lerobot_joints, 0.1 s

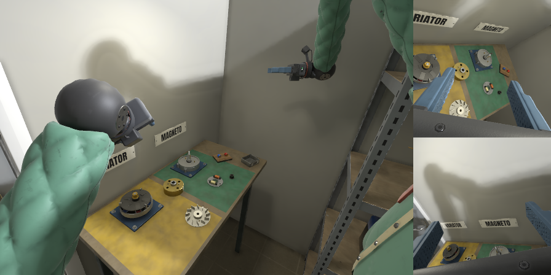R joints 145 -9 131 129 116 105 -133, 664 -411 517, 80 59 -7, 58 -81 -14, 110. L joints 36 50 -11 135 70 -77 -133, 661 240 418, 64 -56 -53, -33 -82 47, 70. Torso joints 743. Base. Camera 231 433 624, 62 -64 -44, -70 -71 4
{"right_j1.pos": 145.2, "right_j2.pos": -9.0, "right_j3.pos": 131.1, "right_j4.pos": 129.0, "right_j5.pos": 116.2, "right_j6.pos": 104.9, "right_j7.pos": -132.6, "right_grip.pos": 100, "left_j1.pos": 36.3, "left_j2.pos": 49.9, "left_j3.pos": -11.3, "left_j4.pos": 134.9, "left_j5.pos": 69.7, "left_j6.pos": -77.5, "left_j7.pos": -132.6, "left_grip.pos": 64, "t1.pos": 742.9, "forward.pos": 0.0, "left.pos": 0.0, "turn_left.pos": 0.0}

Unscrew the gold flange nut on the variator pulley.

{"right_j1.pos": 145.3, "right_j2.pos": -9.0, "right_j3.pos": 131.1, "right_j4.pos": 129.0, "right_j5.pos": 116.1, "right_j6.pos": 104.9, "right_j7.pos": -132.6, "right_grip.pos": 100, "left_j1.pos": 40.2, "left_j2.pos": 48.6, "left_j3.pos": -19.4, "left_j4.pos": 130.1, "left_j5.pos": 68.7, "left_j6.pos": -85.3, "left_j7.pos": -129.7, "left_grip.pos": 64, "t1.pos": 742.5, "forward.pos": -0.1, "left.pos": 0.0, "turn_left.pos": 0.0}
